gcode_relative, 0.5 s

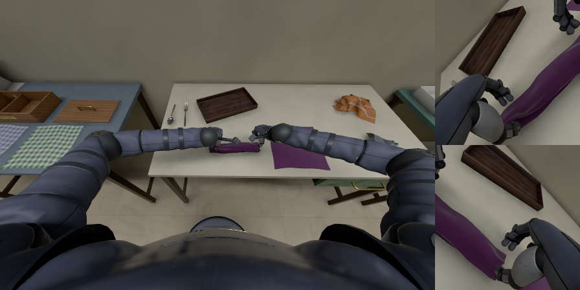R 534 -202 910, -1 -1 -100, 98 18 -1, 36, tips 15 22 124, 24 72 125, 6 72 125, -10 40 66, -22 39 60. L 517 0 912, -1 0 -100, -98 18 1, 36, tips 15 -21 124, 24 -72 125, 6 -72 125, -10 -40 66, -21 -39 60. Base. Head 0 57. Camera 120 0 1523, 54 0 -84, 0 -100 0

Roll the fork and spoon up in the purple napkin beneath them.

T1 G91 G1 X25.0 Y8.9 Z4.8 A-3.3 B18.2 C0.7 S35.8
T2 G91 G1 X32.6 Y-4.1 Z4.0 A3.9 B18.4 C-0.1 S35.9
